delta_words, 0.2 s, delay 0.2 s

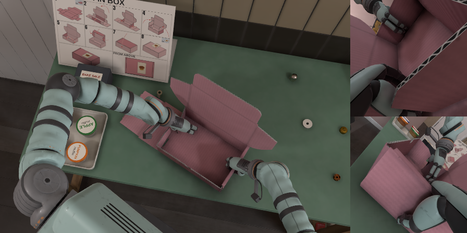R 198 1326 330, -6 100 6, -80 -8 59, 4, tips 13 29 104, 17 45 103, 3 46 103. L 31 1332 477, 8 97 22, -97 2 25, 33, tips 12 -19 103, 17 -64 104, 4 -65 105. Base. Camera 1347, 0 93 37, 100 0 0

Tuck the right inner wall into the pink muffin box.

R right 3 down 19 near 2 tipleft 1 close 4t504534482i499484492m501494497 L left 2 down 13 away 3 tipleft 1 open 7t501503501i501499501m500502500 B500500500
